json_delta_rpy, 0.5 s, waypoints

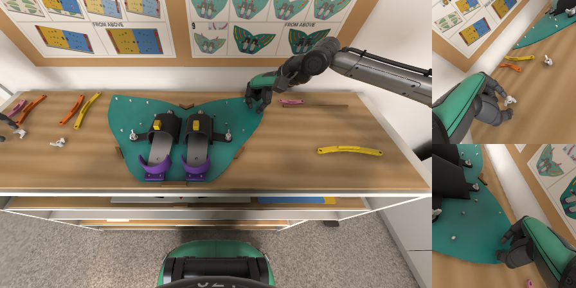R 564 -127 31, 0 0 -100, 72 70 0, 7, tips 16 32 124, 16 63 125, 7 44 73, -10 41 65, -21 39 58. L 451 587 45, 20 -11 -97, -84 49 -23, 14, tips 15 -27 125, 15 -68 126, 7 -43 74, -9 -40 66, -21 -39 60. Base. Head 0 43. Camera 172 0 386, 57 0 -82, 0 -100 0

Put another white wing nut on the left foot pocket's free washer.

{"right": {"position": {"x": 0.3, "y": -0.1, "z": -1.1}, "grip": 0.08, "thumb": {"thumb_x": -0.2, "thumb_y": -0.9, "thumb_z": 0.2}, "index": {"index_x": -0.1, "index_y": 0.1, "index_z": -0.1}, "middle": {"middle_x": 0.0, "middle_y": -0.1, "middle_z": 0.0}, "ring": {"ring_x": -0.1, "ring_y": 0.0, "ring_z": -0.7}, "little": {"little_x": 0.3, "little_y": 0.0, "little_z": 0.0}}, "left": {"position": {"x": 0.0, "y": 0.2, "z": -8.2}, "rotation": {"roll": 0.0, "pitch": 0.2, "yaw": -0.3}, "thumb": {"thumb_x": -0.1, "thumb_y": 0.0, "thumb_z": 0.0}, "index": {"index_x": 0.3, "index_y": 0.5, "index_z": 0.2}, "middle": {"middle_x": 0.0, "middle_y": 0.0, "middle_z": 0.1}, "ring": {"ring_x": 0.0, "ring_y": 0.0, "ring_z": -0.4}, "little": {"little_x": 0.3, "little_y": -0.4, "little_z": -0.3}}, "base": {"forward": -0.1, "left": 0.1, "turn_left": 0.0}, "head": {"pan": 0.0, "tilt": -0.1}}
